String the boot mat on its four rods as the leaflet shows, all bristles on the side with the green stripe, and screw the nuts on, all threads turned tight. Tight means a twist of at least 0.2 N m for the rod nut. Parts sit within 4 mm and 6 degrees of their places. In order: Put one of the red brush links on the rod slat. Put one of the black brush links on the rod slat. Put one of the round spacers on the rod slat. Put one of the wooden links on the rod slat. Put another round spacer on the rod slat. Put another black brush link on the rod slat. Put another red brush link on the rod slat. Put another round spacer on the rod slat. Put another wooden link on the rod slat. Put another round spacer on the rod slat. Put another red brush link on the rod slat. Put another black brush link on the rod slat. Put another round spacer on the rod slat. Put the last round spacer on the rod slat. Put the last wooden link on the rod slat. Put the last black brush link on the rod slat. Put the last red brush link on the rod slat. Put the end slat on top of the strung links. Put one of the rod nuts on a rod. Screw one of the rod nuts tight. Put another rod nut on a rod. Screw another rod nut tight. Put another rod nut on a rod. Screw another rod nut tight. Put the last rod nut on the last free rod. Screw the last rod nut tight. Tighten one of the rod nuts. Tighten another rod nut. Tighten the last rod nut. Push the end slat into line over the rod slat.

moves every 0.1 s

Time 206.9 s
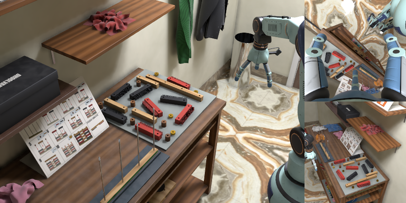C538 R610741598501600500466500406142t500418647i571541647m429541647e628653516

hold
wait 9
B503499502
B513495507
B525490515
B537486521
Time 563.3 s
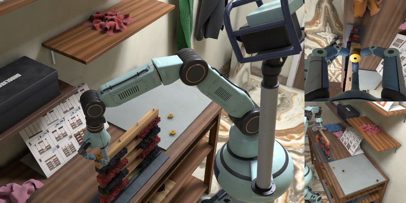C538 R447757489500600499435500576031t500476632i521512632m480512632e528676517

R500500500500446500500
R500500500500446501500
R500500500500445501500
R500500500500445500500
R500500500501446500500
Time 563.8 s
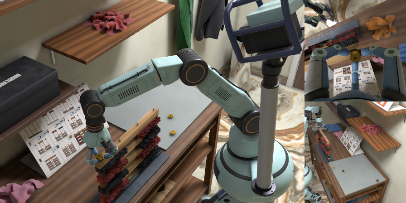C538 R448757489500600499400500493031t500476632i521512632m479512633e528676517

R500500500501445501500
R500500500500446500500
R500500500500445500500
R500501500500446500500
R500500500500445500500
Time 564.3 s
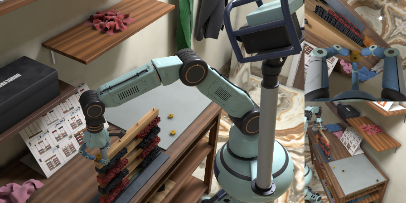C538 R448757489501600500465500406031t500476632i521512632m479512633e528676517

R500500500500445501500
R500500500500445501500
R500500500500445500500
R500500500500445500500
R500500500500445501500
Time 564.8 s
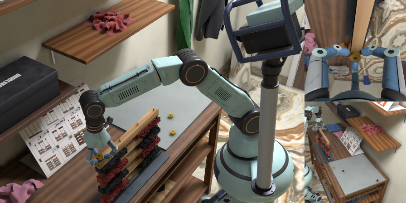C538 R447757489500600500564500423031t500476632i521512632m479512633e528676517

R500500500500445501500
R500500500501446501500
R500500500501446501500
R500500499500449500500
R500500500500469500500
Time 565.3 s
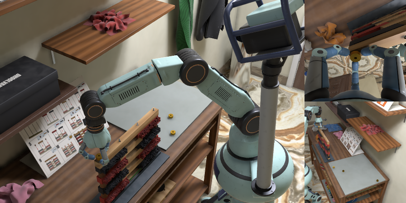C538 R447757488500600500600500509031t500476632i521512632m479512633e528676517

R500500500500489500500
hold
hold
R500500501
Rt500505500i496498500m504498500
hold
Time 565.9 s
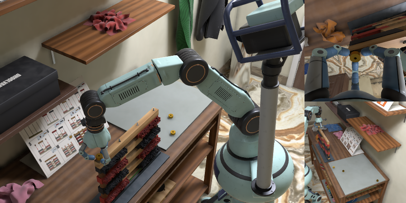C538 R447757489500600500599500513030t500477632i520512632m480512633e528676517

R501500500i496498500m504498500
Rt500503500i496498500m504498500
Rt500498500i496498500m504497500
Ri498499500m500500499
Rt500501499i498499498m503498498
Rt500504498i495497496m506497496
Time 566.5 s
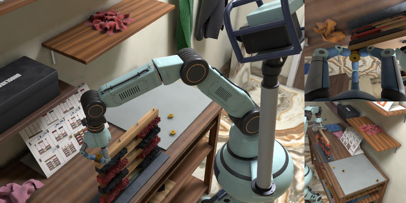C538 R448757489500600500599500513022t500480632i516509633m484509632e528675517

R499500500500504500500t500505498i494496496m507496496
R499500500500523500500t500503498i495497497m505497497
R500500500500544500500t500503499
R500500500500553500500
R500499500500555499500t500504498i494497496m505496496
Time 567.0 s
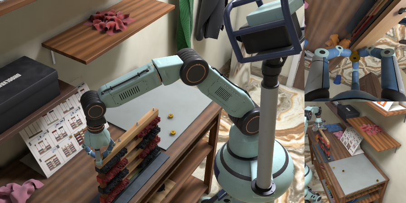C538 R448757489500600501587501450020t500481632i515508632m485509632e528675517

R500500500499554499500m506496496
R500500500500555500500i493497496m506495496
R500499501500554500500t500504498
R500500501500555499500
R500500501500554499500
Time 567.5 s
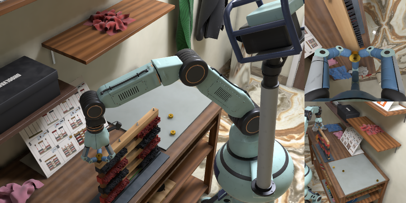C538 R447757489501600501500501400020t500481632i515509632m485509632e528676517

R500500501500555500500
R501500501499555500500
R501500501499554500500
R500500501500554499500
R501500501500555499500
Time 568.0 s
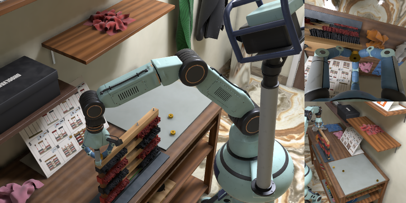C538 R447757489501600500419500441020t500481632i515509632m485509632e528676517

R501500501500554500500
R501500500500555500500
R501500500499555500500
R501500500499554500500
R500500501500555499500
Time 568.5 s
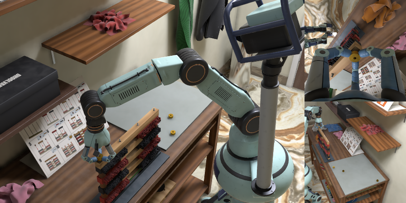C538 R448757489500600500413500549020t500481632i515509632m485509632e528676517

R500500500500554499500
R500500500500556500500
R501500500500555500500
R500500500500554500500
R500500500500555500500
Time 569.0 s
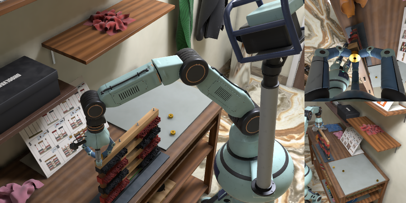C538 R448757489500600500498500600020t500481632i515509632m485509632e528676517

R500500499500555500500
R500500499500555500500t500503498i495498497m505496496
R500500499500554500500t500501499i498499499m502499499
R500500499500552500500t500499500i501500500m499500500
R500500500500532500500t500497500i503501500m497501500
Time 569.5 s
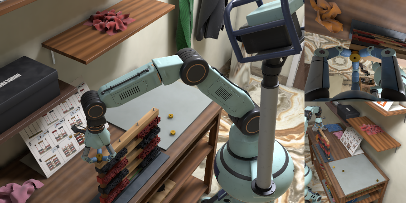C538 R448757489499600500582500557022t500480632i516509632m484510632e528675517

R499500500500506500500t500496500i503502500m496502500
R499500500500479500500m497501500
R500500500500456500500
R500499500500447500500i502501500m498501500
R500499500500446500500t500500501
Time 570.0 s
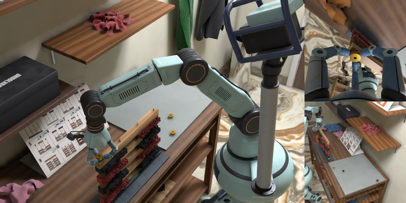C538 R448757489500600500544500590029t500477632i519511632m481511632e528676517

R500500500500445500500
R500500500500445501500
R500500500500446501500
R500500500500446500500
R500500500500445500500
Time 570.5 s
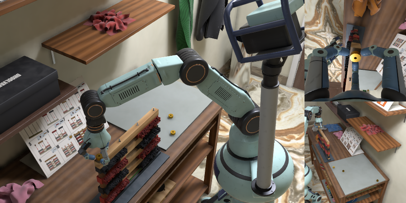C538 R448757489500600500436500576031t500477633i520512632m480512632e528676517

R500500500500446500500
R500500500500445500500t500499500
R500500500500445501500
R500500500500445501500
R500500500501445500500
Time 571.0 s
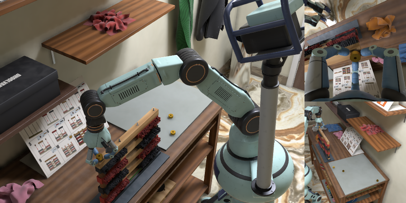C538 R448757489500600500402500482031t500476633i520512632m480512632e528676517

R500500500501446500500
R500500500500446500500
R500500500500446500500
R500500500500445500500
R500500500500446501500
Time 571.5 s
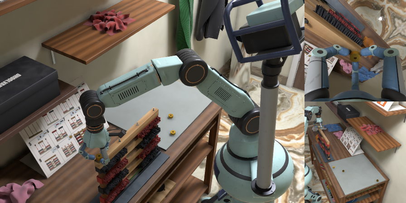C538 R448757489501600500466500406031t500476633i520512632m480512632e528676517

R500500500500446501500
R500500500500446500500
R500500500500445500500
R500500500500446501500
R500500500500446501500
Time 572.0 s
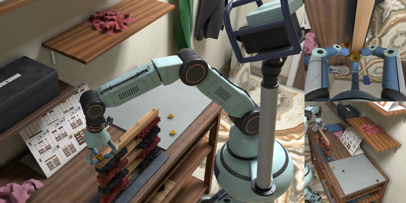C538 R447757489500600500564500423031t500476633i520512632m480512632e528676517

R501500500501446500500
R500500500501449500500
R500500500500468501500
hold
R500500500500499500500
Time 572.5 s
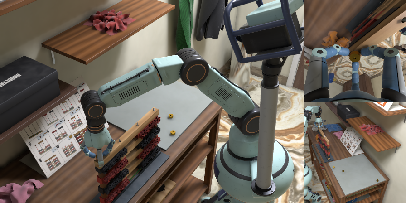C538 R448757489499600500596501472031t500476633i520512632m480512632e528675517

hold
hold
R500500500500477500500t500505500i496498500m504497500
R501500500500457500500
R500500500500470500500t500505500i496498500
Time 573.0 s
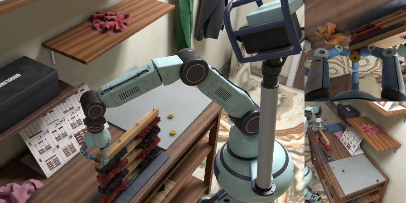C538 R448757489500600500600500509024t500480633i517510632m483510632e528676517

R500500500500489500500t500504500i496498500m504498500
Rt500498500i501500500m504498500
Rt500500499i499499499m502499499
R500500500500504500500t500502498i496497497m504498497
R500500500500523500500t500504497i494497496
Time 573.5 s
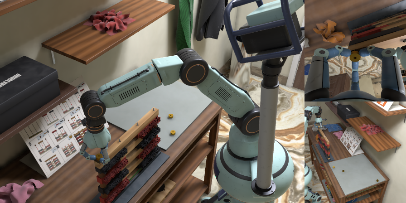C538 R448757489500600500600500506021t500480632i517509632m485509632e528676517

R500500500500544500500t500504498i494497497m504498497
R500499500500553500500m504497497
R500499500500555500500i494497497
R500500500500555500500t500504498i493497496m505496496
R500500500499554499500m506495496
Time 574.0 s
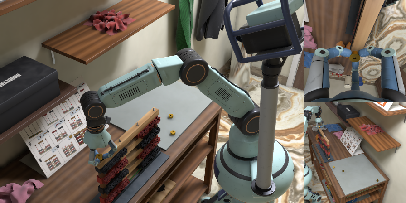C538 R448757489500600501558501419020t500481632i516508632m485509632e528676517

R500499500499554499500
R500499501500554500500
R500500501500555500500
R500500500500554499500
R500499501500555499500
